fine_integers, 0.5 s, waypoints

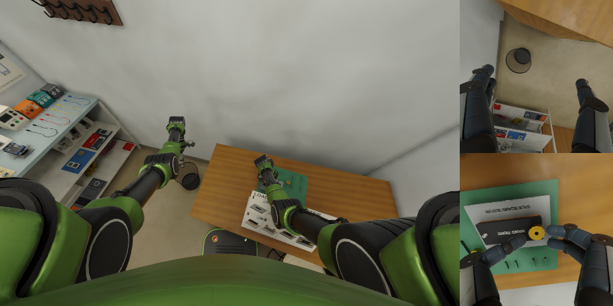R 487 -232 54, 0 1 -100, 33 94 1, 29, tips 0 -23 129, 12 22 130, -12 23 131. L 595 305 191, 0 0 -100, -100 0 0, 126, tips 0 75 145, 12 -74 147, -12 -74 147. Base. Camera 103 3 1049, 52 2 -86, 3 -100 0
48711,-23236,5387,-5206,-30937,-203,2901,0,-2344,12920,1152,2241,13028,-1152,2292,13111,59547,30547,19148,22197,-22196,-23,12610,0,7518,14543,1152,-7409,14653,-1151,-7409,14653,0,0,0

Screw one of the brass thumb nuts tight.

48835,-23214,5086,7715,-30505,-68,2959,0,-2365,12928,1151,2217,13016,-1152,2301,13103,59569,30515,19151,22200,-22199,-28,12610,0,7519,14542,1152,-7410,14652,-1151,-7410,14652,-7,5,2
